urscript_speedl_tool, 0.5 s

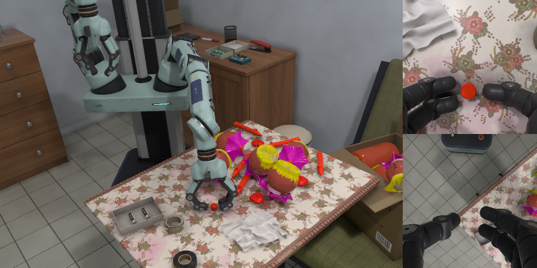R -370 430 1221, 0 100 0, 100 0 -10, 28, tips 0 -26 176, 15 25 178, -15 25 178. L -28 838 961, 4 97 -22, -100 4 -4, 34, tips 0 29 158, 15 -28 160, -15 -27 158. Camera 1562, -4 50 86, 100 8 0

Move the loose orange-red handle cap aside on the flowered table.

speedl(in_tool([0.000, 0.000, 0.000, 0.00, 0.00, 0.00]), a=5) # right
rq_move(207) # right
set_thumb([0.000, 0.000, 0.000]) # right
set_index([0.000, 0.000, 0.000]) # right
set_middle([0.000, 0.000, 0.000]) # right
speedl(in_tool([0.005, -0.001, -0.017, 0.00, 0.00, 0.00]), a=5) # left
rq_move(197) # left
set_thumb([0.000, 0.000, 0.000]) # left
set_index([0.000, 0.000, 0.000]) # left
set_middle([0.000, -0.002, 0.003]) # left
